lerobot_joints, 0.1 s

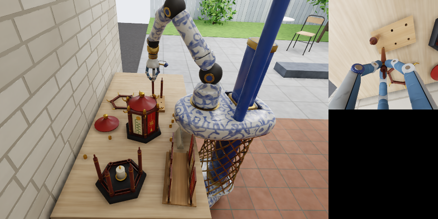R joints 28 33 -35 112 27 43 -109, 298 -353 172, -1 0 -100, 86 51 -1, 10, tips 0 -11 146, 12 6 146, -13 7 146. Torso joints 592. Base. Camera 439 778 765, -16 -79 -60, -98 17 4
{"j1.pos": 27.6, "j2.pos": 33.2, "j3.pos": -35.0, "j4.pos": 112.1, "j5.pos": 26.6, "j6.pos": 43.0, "j7.pos": -108.7, "grip.pos": 7, "thumb_x.pos": 0.0, "thumb_y.pos": -11.2, "thumb_z.pos": 145.9, "index_x.pos": 11.7, "index_y.pos": 6.3, "index_z.pos": 146.1, "middle_x.pos": -12.9, "middle_y.pos": 7.1, "middle_z.pos": 146.3, "t1.pos": 592.1, "forward.pos": 0.0, "left.pos": 0.0, "turn_left.pos": 0.0}

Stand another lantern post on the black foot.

{"j1.pos": 27.0, "j2.pos": 32.1, "j3.pos": -35.7, "j4.pos": 111.7, "j5.pos": 25.5, "j6.pos": 44.5, "j7.pos": -107.8, "grip.pos": 0, "thumb_x.pos": 0.0, "thumb_y.pos": 1.3, "thumb_z.pos": 139.8, "index_x.pos": -4.3, "index_y.pos": -2.5, "index_z.pos": 136.2, "middle_x.pos": 3.1, "middle_y.pos": -1.8, "middle_z.pos": 136.4, "t1.pos": 592.1, "forward.pos": 0.0, "left.pos": 0.0, "turn_left.pos": 0.0}
